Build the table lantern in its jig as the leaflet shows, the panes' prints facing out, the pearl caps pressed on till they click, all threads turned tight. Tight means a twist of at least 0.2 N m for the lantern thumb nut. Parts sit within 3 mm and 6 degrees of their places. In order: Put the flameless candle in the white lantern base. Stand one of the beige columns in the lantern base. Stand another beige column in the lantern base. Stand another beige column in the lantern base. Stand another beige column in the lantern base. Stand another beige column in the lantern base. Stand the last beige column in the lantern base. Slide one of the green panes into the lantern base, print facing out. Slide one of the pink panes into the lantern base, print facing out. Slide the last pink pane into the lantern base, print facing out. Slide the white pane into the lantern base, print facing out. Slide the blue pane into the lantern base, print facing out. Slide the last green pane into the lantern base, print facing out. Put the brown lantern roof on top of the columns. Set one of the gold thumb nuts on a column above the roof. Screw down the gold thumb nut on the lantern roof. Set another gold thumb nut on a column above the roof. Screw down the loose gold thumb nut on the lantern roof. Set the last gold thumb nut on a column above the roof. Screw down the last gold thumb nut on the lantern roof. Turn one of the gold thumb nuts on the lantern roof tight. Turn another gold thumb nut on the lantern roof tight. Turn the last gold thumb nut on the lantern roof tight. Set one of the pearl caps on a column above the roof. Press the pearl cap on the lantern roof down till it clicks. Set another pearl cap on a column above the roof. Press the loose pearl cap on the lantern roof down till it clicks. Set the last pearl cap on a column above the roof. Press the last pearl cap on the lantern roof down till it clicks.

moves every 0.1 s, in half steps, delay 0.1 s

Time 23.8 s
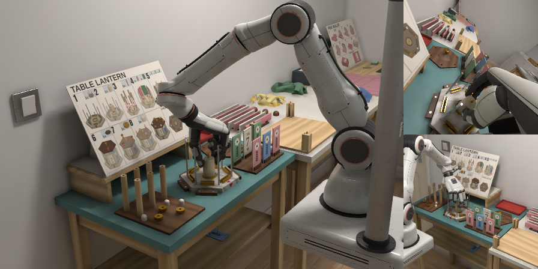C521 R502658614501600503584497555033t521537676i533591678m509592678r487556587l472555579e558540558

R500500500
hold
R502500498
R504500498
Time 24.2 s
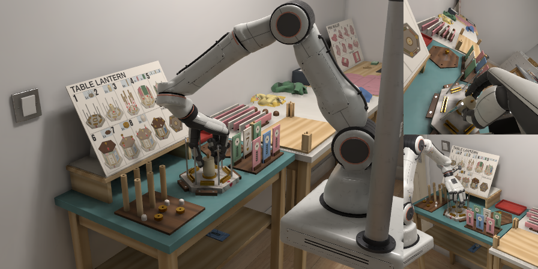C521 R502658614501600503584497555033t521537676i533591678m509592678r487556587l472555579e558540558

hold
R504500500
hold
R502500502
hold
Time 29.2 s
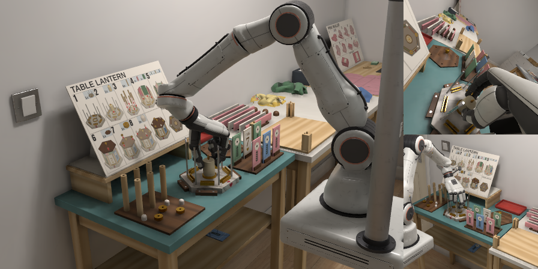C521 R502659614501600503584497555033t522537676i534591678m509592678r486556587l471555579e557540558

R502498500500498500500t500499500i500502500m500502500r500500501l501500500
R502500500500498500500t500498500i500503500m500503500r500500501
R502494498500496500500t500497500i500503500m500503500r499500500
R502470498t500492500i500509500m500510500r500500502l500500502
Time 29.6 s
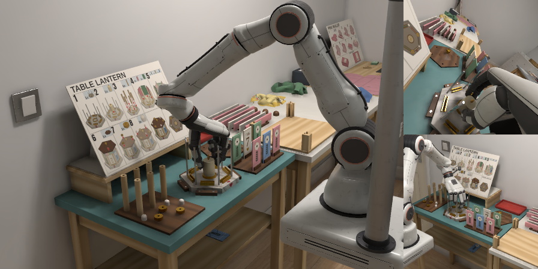C521 R502660614501600503582497556038t522535677i534594678m509595678r487556587l471555580e558540558

R502440500t500494500i500509500r500500503
R502414500t500497500r500501505l500500502
R502402500r499500503l500500502
R497398492500494500500r499500503
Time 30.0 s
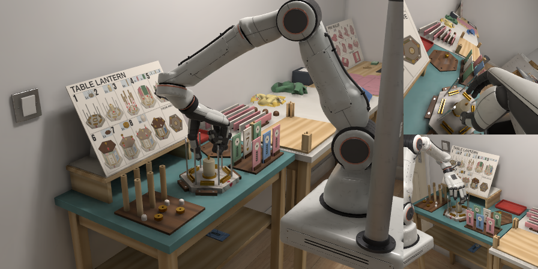C521 R502648614501600503582497557053t522529677i534603678m509604678r487556590l470555582e563537556

R485404483500486500500r499500502l500501502
R462436461498468498500r500501502
R442474440498450498500
R431502429498440498500
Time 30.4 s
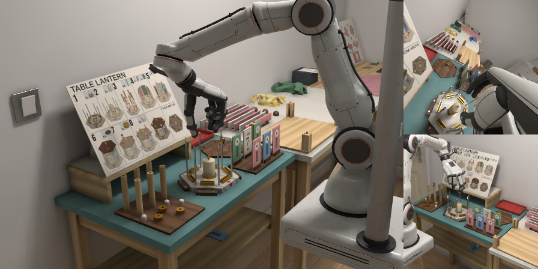C521 R497629609501600502574498567053t522529677i534604678m509604678r486557593l470555584e570534552

R429518427498440500500
R429526427498438502500
R429526427498438502500
R433524429498442502500
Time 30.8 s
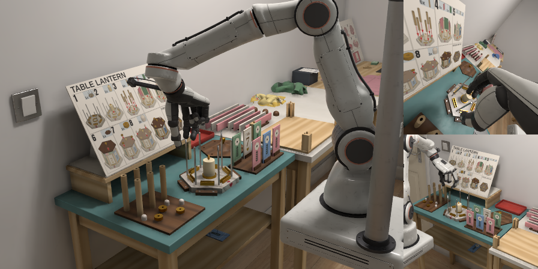C521 R479633592502600502531498595053t522529677i534604678m509604678r486557594l470555585e569533545

R438524436496446504500
R457528455496460504500
R478530476498478504500
R493520491
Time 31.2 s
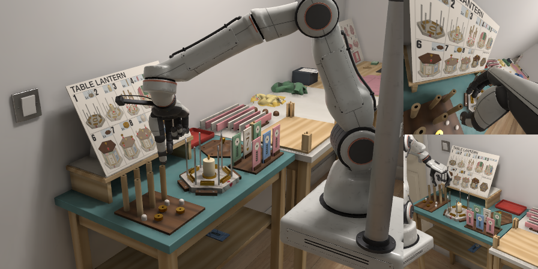C521 R468639580502600501497499600053t522529677i534604678m509604678r486557594l470555585e567534543

R500506498498498504500
hold
hold
hold
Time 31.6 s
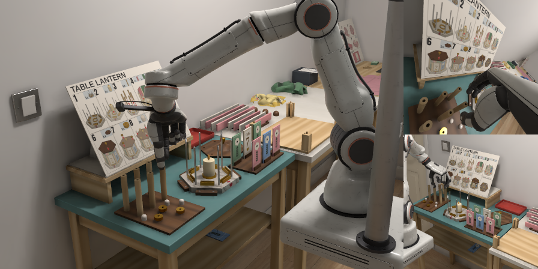C521 R467641579501600500495500600053t522529677i534604678m509604678r486557594l470555585e568534543

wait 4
R502502500t499505500i500496500m500494499
R502504500500498500500
R504506500i500496500m500494500
R504506500t500504500i500496500m500495500
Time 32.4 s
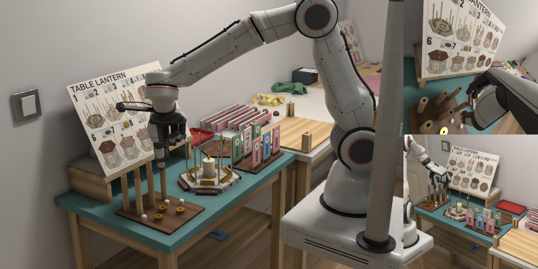C521 R467642579500600500494500600044t521534677i534600678m509599678r486557594l470555585e568534543

R502506500500498500500t500504500i500496500m500495500
R502506502t500504500i500496500m500495500
R502508502t500504500i500496500m500495500
R502512500t500504500i500496500m500495500
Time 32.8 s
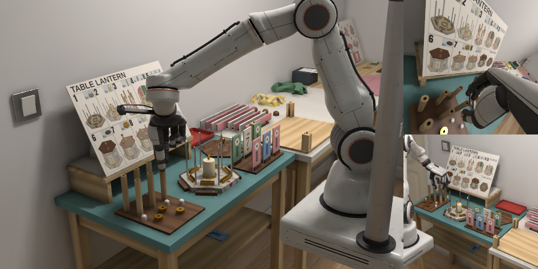C521 R467643579501600500493500600035t521538677i534595678m509593678r486557594l470555585e567534543

R502524500500498502500t500504500i500496500m500495500
R504534500t500505500i500496500m500495500
R504534500500498500500t500504500i500496500m500495500
R502526500t500505500i500495500m500495500
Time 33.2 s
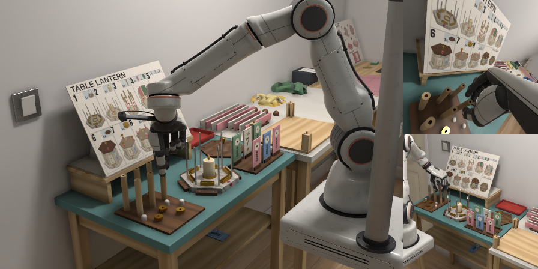C521 R467650579500600500492500600024t521543677i534590678m509586678r486557594l470555585e564535543

R502514500t500504500i500495500m500495500
R502502502500502500500t500505500i500495500m500495500
R504496502500504500500t500505500i500495500m500495500
Rt500505500i500495500m500495500
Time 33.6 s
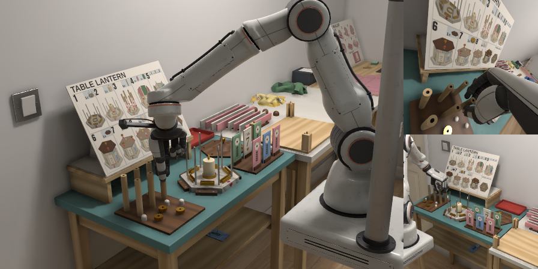C521 R467652579501600500493500600012t522549677i534584678m509580678r486557594l470555585e563536544

R502498500500502502500t499500500i500495500m500495500
Rt500503499i499499499m500499499
R502500500500502500500t501507498i499498499m500499499r500500498l500500498
Rt501512497i499498499m500498498r500500496l501500496
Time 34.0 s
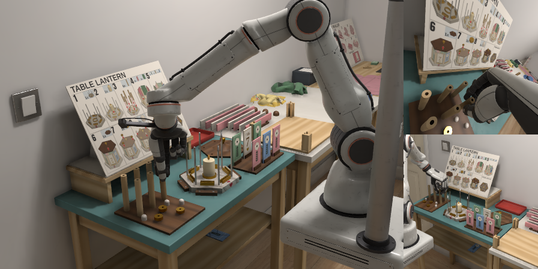C521 R467652579500600500494500600009t521549677i534581678m509577678r486557594l470555585e563536543

R502498500t501511497i499496499m500496498r500500496l501501496
Rt501510497i499494498m499495498r500500496l501501496
Ri499493498r500500496l502499499
Rl502499499
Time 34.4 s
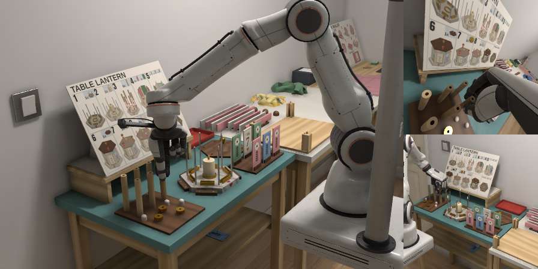C521 R467652579500600500495500600006t522552676i534582678m509577678r486557589l470556580e563536543

Ri499494498
Rl502499501
Rm500498499
hold
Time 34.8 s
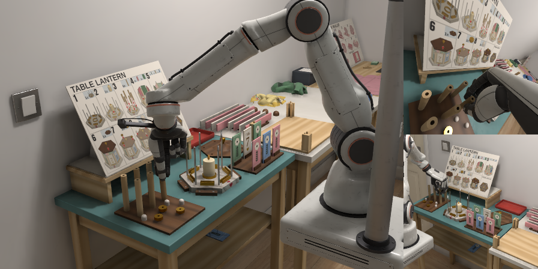C521 R467652579500600500495500600006t522552676i534582678m508576677r486557587l472555579e563536543

hold
hold
hold
hold
R504470500
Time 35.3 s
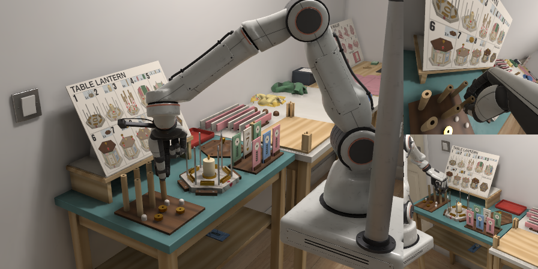C521 R467652579500600500495500600006t522552676i534582678m508576678r486557587l472554580e563536543

R504440500
R502414500
R504406502
R508398507
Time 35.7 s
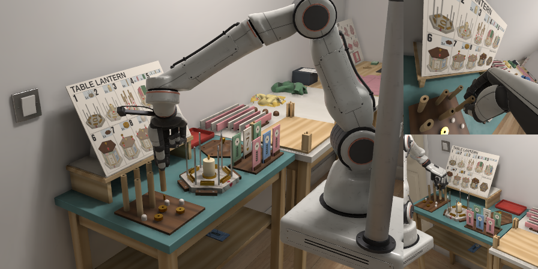C521 R467641579500600500495500600006t522552676i534582678m508576678r486557587l472554580e568534543

R515402515
R528406528
R541416541
R552436556
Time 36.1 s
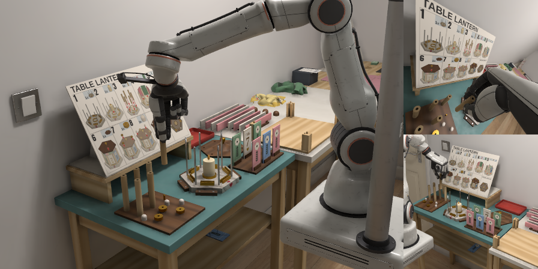C521 R470620582500600500495500600006t522552676i534582678m508576678r486557587l472554580e577531544

R562454566
R569474573
R573486575
R573496577
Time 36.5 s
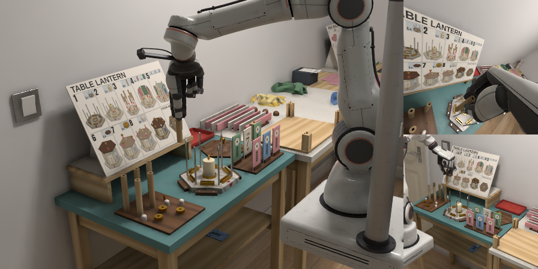C521 R484609598500600499495501600006t522552676i534582678m508576678r486557587l472554580e593528544

R573498577
R575498577
R573498575
R571500575
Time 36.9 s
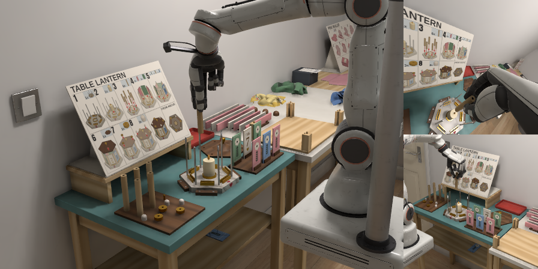C521 R500609615500600499494501600006t522552676i534582678m508576678r486557587l472554580e602528541

R566502569
R549512549
R528522530
R511518513
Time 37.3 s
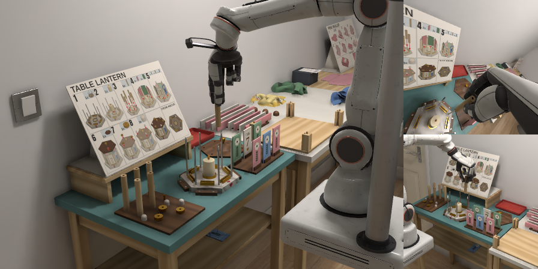C521 R512611627500600499494501600006t522552676i534582678m508576678r486557587l472554580e604528539

hold
hold
hold
hold
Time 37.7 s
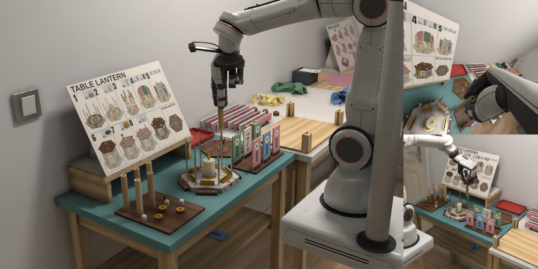C521 R513613628500600499495501600006t522552676i534582678m508576678r486557587l472554580e604528539

hold
R500500500
hold
R500500500
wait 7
R502500498502500500500
R506504496506500502500
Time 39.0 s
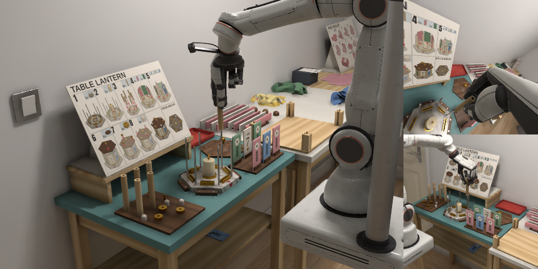C521 R513613628500600500495500600006t522552676i534582678m508576678r486557587l472554580e604528539

R508508497506500504500
R506508498504500504500
R502506500
R502506500
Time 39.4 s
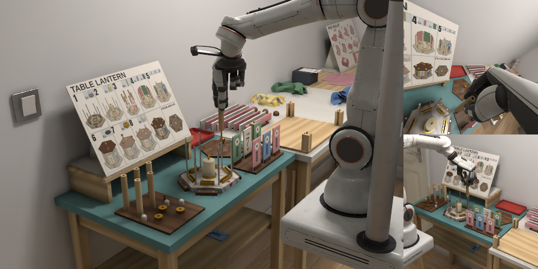C521 R514614628498600503495497600006t522552676i534582678m508576678r486557587l472554580e606528538

R502506500
R502508500
R502510500
R500508500
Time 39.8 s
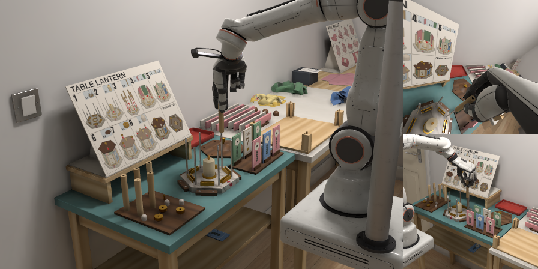C521 R514616628498600503495497600006t522552676i534582678m508576678r486557587l472554580e606528538

hold
hold
R502498498
R502500498
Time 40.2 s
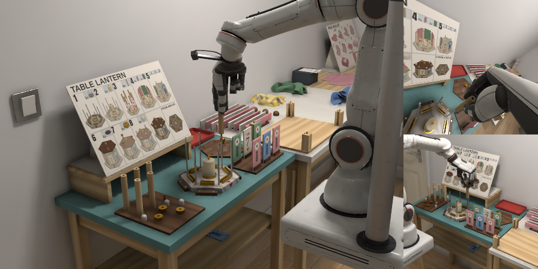C521 R514617628498600503495497600006t522552676i534582678m508576678r486557587l472554580e606528538

R502516500
R502540500
R502562500
R502580500
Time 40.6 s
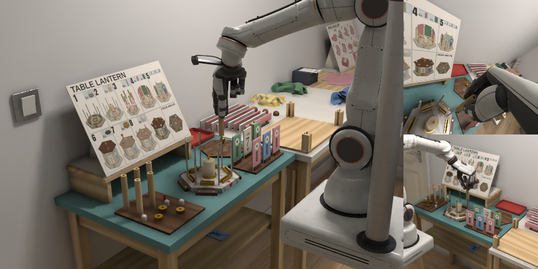C521 R514624628498600503495497600005t522553676i535583678m508575677r486557587l472554580e604528539

R502592500
R502592500
R502580498
R500560498
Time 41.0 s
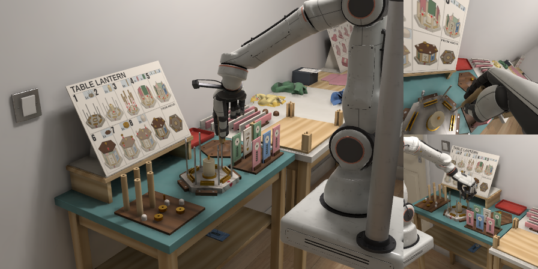C521 R514643628498600503495497600004t521553676i535583678m508574677r486557587l472554580e597528544

R500542500
R500526500i499496499l500499501
R502512500
hold
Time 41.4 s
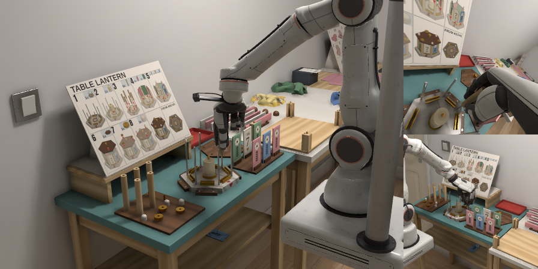C521 R514650628498600503495497600004t521554676i535583679m508574677r486557587l471554580e594528546

Rl500499501
hold
Rt501506498i499496499
Rt501503499i500498499
R500500500500498500500t500499500i500501500l500501500
R500500500500496500500t500499500m500501500
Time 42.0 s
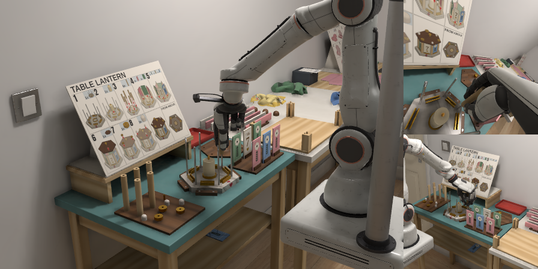C521 R514650628498600503494497600005t521553676i535584679m508574677r486557587l470553581e594528546

Rt500498500i500502500m500503500
R500498500500498500500t500498500i500502500m500504500l501500500
R500496500500496500500t500496500i500505500m500506500r500500501
R502474500t501490501i499508500m500516501r500500503l501501502
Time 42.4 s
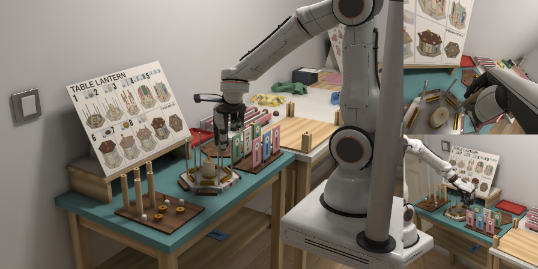C521 R514650628498600503492497600010t521551676i535586679m508578677r486557587l470553581e594528546

R502446498t501487500i499510499m501522500r500501504
R500418496i499506499m501514501r500500503
R494402496t500495500m501505501r500500503l500501501
R475408482500496500500r499500503l500501501
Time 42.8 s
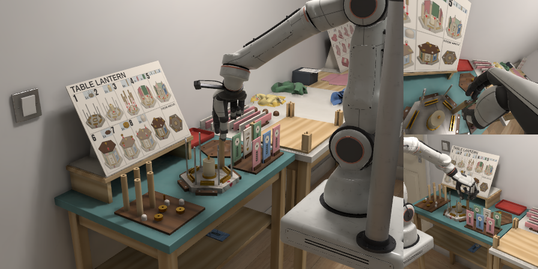C521 R513633627497600504491496600038t521537676i534596678m509598678r486557591l470554583e602528541

R450426465498492498500m500499500l500501501
R429462449498488498500r500500502l500501501
R416498442498486498500l500500501
R412520438496486498500
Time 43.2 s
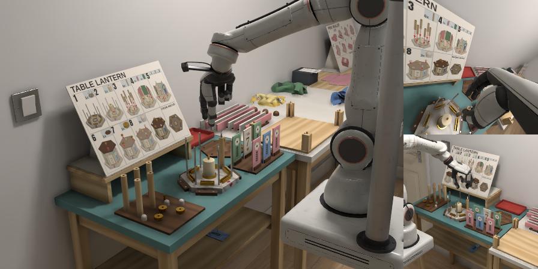C521 R502624619498600504485496599038t521537677i534596678m509597678r486557594l470555584e602528541

R412526438496486498500
R412526438496486500500
R414526438496486502500
R414526438498486502500
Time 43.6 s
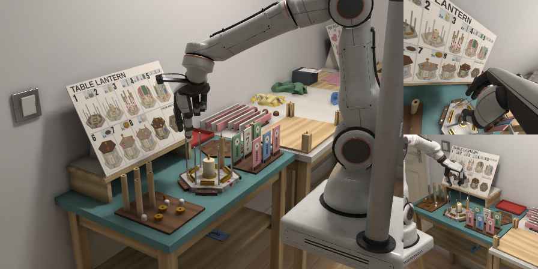C521 R482629606500600502475498597038t521537677i534596678m509597678r486557594l470555585e590528545

R414528438498486500500
R414528440496486500500
R416526440496484502500
R439530456498488502500
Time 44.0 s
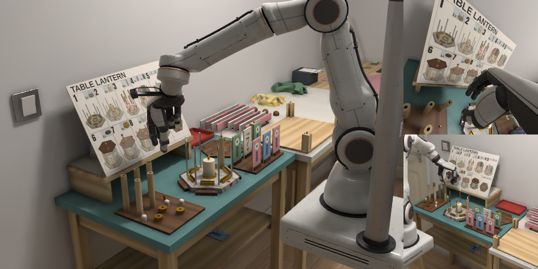C521 R461636590501600501464500593038t521537677i534596678m509597678r486557594l470555585e572532547

R466534474
R485524489498498504500
hold
hold
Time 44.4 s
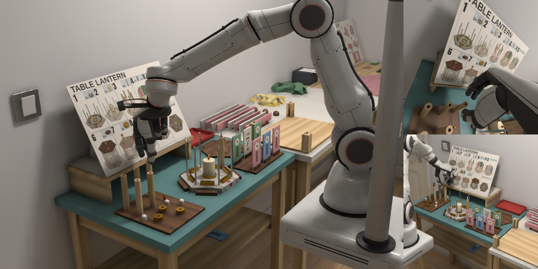C521 R455641587501600500461500592038t521537677i534596678m509597678r486557594l470555585e567534546

R504498500
hold
hold
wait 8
R504514502500498500500t500504500i500497500m500496500
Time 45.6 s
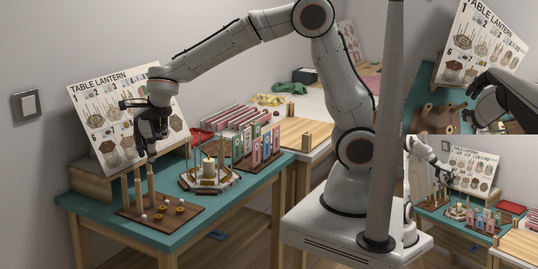C521 R456641587500600500461500592038t521537677i534596678m509597678r486557594l470555585e567534546

R504530502500496500500t500505500i500496500m500495500
R504538500500496500500m500495500
R502536500500496500500t500504500i500496500m500495500
R502532500t500504500i500496500m500495500
